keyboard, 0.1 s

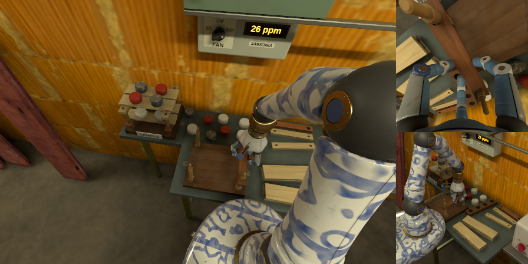R 183 630 328, -3 100 -5, -35 4 94, 36, tips 0 -25 145, 27 15 147, -20 10 145. Base. Head 18 55. Camera 1556, 0 82 57, 100 0 0

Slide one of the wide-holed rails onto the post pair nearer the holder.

> f15 x15
